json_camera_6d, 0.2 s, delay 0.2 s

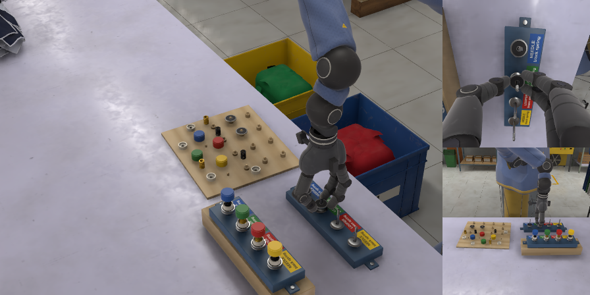R 229 124 1701, 5 78 62, 87 -34 35, 20, tips 0 -23 176, 15 19 178, -15 20 178. Base. Camera 2124, -4 -78 -62
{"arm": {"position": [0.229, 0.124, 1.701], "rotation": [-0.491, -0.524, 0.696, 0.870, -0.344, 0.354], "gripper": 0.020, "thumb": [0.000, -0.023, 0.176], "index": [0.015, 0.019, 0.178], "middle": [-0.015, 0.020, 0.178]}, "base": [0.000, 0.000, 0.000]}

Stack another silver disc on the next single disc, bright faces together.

{"arm": {"position": [0.230, 0.129, 1.706], "rotation": [-0.491, -0.523, 0.697, 0.870, -0.343, 0.355], "gripper": 0.025, "thumb": [0.000, -0.026, 0.176], "index": [0.015, 0.022, 0.178], "middle": [-0.015, 0.024, 0.178]}, "base": [0.000, 0.000, 0.000]}
